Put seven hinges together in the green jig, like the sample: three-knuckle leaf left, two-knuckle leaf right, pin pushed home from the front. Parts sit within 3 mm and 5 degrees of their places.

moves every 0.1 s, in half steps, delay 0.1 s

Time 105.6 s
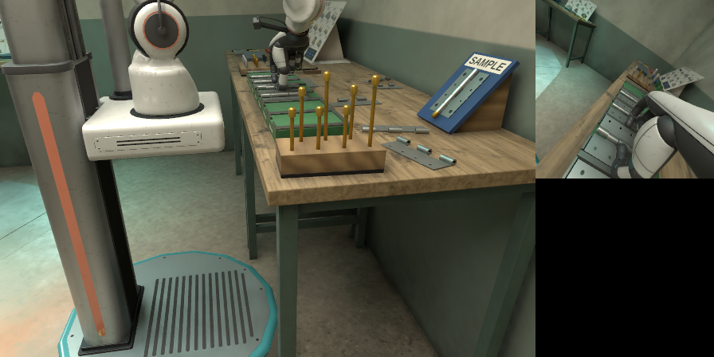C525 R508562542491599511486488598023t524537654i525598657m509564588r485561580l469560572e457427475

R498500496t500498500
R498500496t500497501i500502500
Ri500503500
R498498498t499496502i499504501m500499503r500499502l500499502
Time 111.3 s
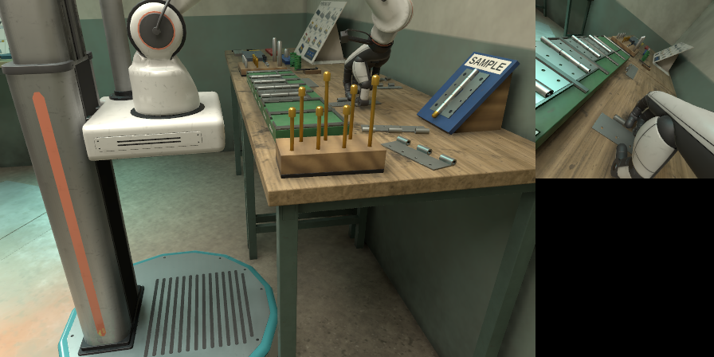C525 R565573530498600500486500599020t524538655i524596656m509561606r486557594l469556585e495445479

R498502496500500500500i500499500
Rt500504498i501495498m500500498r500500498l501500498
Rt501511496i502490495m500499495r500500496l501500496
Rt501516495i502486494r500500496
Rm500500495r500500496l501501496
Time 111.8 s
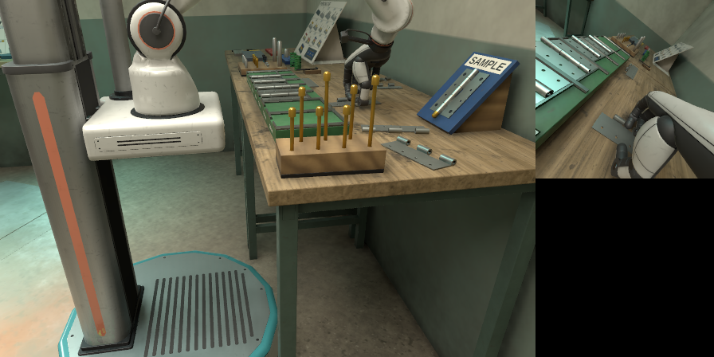C525 R565573530498600500486500599019t524537655i525594656m509561602r486557591l470556582e495445479

R498498496t501517495i502484494m500500495r500500496l501501496
R498494498r500501496
R498488498t502516494m500500496r500501496l500501497
R498478498i503484493m500500496r500501496l500501497
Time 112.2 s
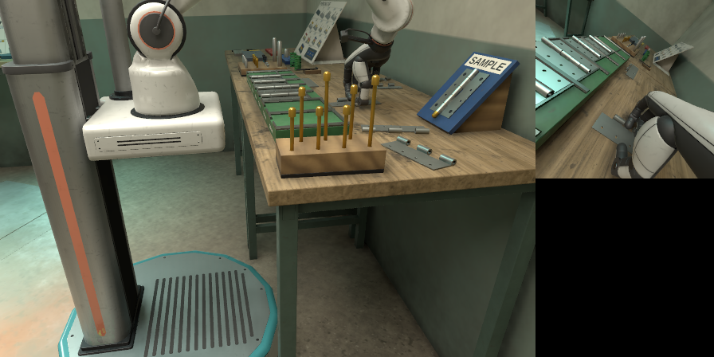C525 R565572530498600500486500599019t524538655i524594657m509561597r486557587l470557578e494445479

R498464494
R495448490t501516493m500501496r500501496l500501497
R487434477498500500500
R478424461
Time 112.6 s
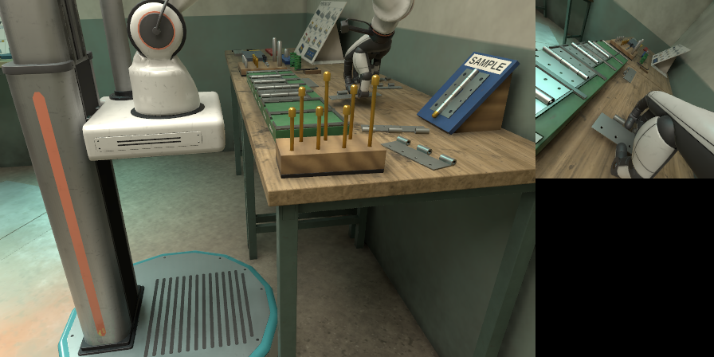C525 R564565529499600500486500599019t525538655i524594657m509561593r486558583l470558575e491442478

R469428444496500500500m500502498r499502498l500501498
R464434430
R457450418496500502500
R453464413496500502500
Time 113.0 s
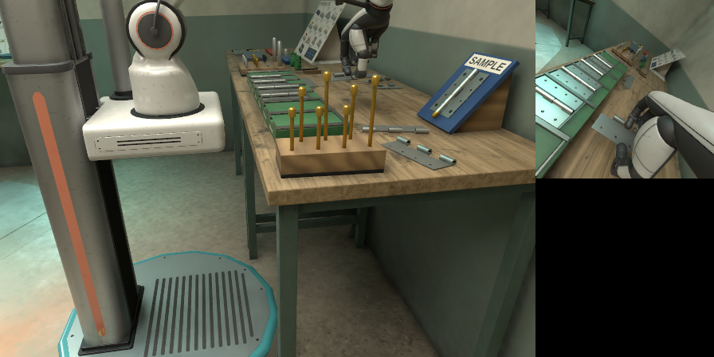C525 R559550518500600498486502599020t525538655i524594657m509564590r486560580l469560572e478434473

R449476409494500502500
R449484407
R448492405494500504500
R450498405
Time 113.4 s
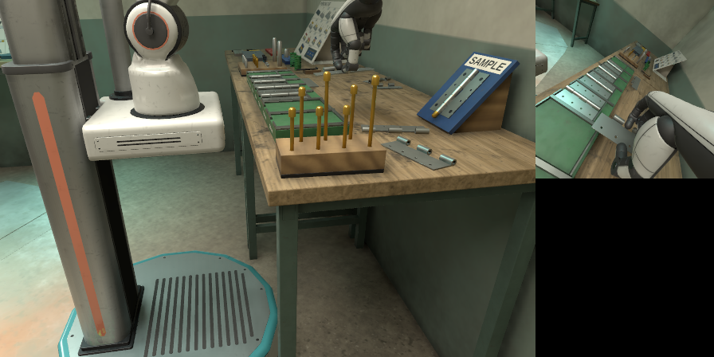C525 R548544499501600496486504599020t525538655i524594657m509564589r486560579l469560572e465429468

R448502405494498502500
R448506405494498502500
R449508407494500502500
R448514405494500502500
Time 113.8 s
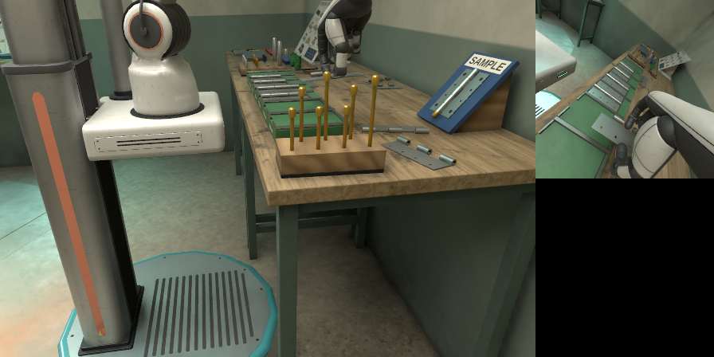C525 R537544480501600494486506599020t525538655i524594657m509564589r486560579l469560572e457426465

R451520407494500502500
R453530411492500502500
R460540426
R471546448494498502500
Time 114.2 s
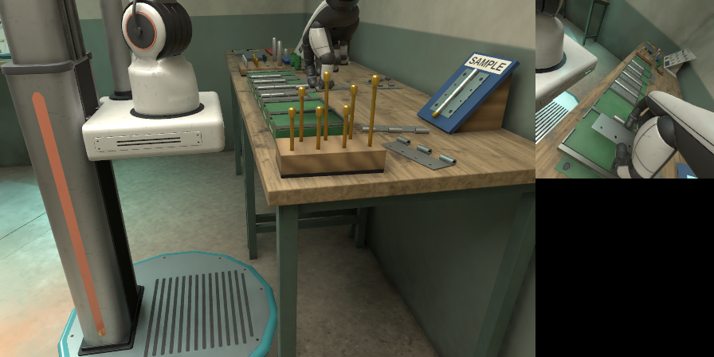C525 R527548460501600491487509599020t525538655i524594657m509564589r486560579l469560572e453426463

R482544469
R491538484
R496520494
hold
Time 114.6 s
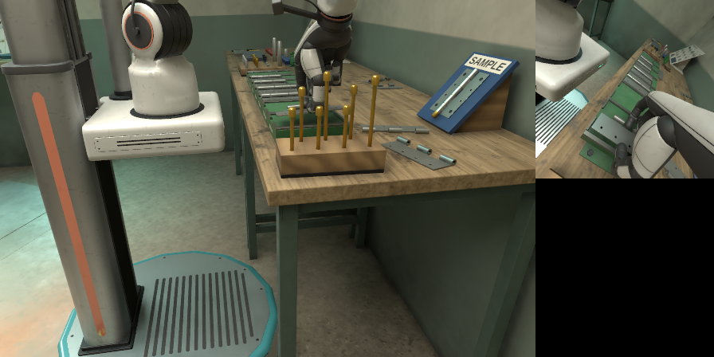C525 R523557453500599489486511598020t525538655i524594657m509564589r486560579l469560572e458427460

R498500498
hold
hold
hold
